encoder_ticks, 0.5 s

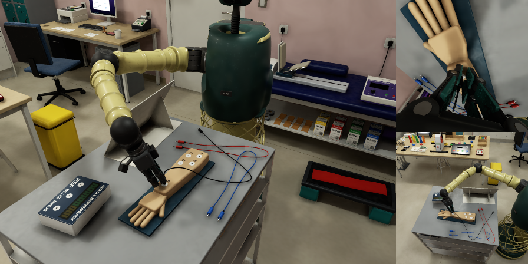R joints 105 32 71 76 -54 -81 -87, 854 -109 92, -20 30 -93, -82 -57 0, 12. Torso joints 580. Base. Camera 1581 256 800, -81 -24 -54, -28 96 -1
3242,2407,2861,2909,1436,1124,1060,12,580,0,0,2048

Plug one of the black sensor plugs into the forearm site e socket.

3231,2408,2866,2911,1422,1126,1063,0,579,0,0,2048
